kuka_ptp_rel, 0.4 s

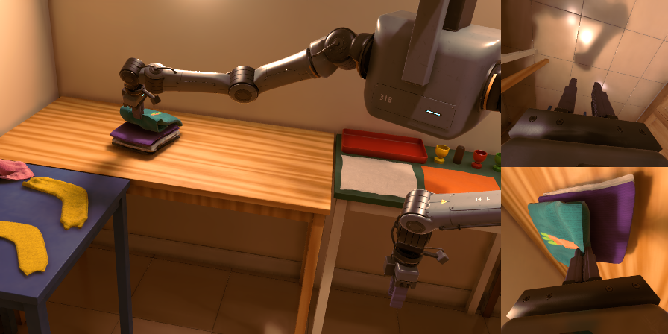R joints 25 53 27 43 11 -92 7, 284 -887 927, -33 -31 -89, 87 27 -41, 6. L joints 74 36 -113 114 -64 -25 108, 330 160 771, 0 0 -100, 84 54 0, 30. Torso joints 425. Base. Camera 1336 425 1628, -70 -53 -47, -63 77 7

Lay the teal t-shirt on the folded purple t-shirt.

R: PTP_REL {A1 6.62, A2 -0.43, A3 -7.32, A4 -7.46, A5 -0.87, A6 3.47, A7 3.57}
R: GRIP(6.3)
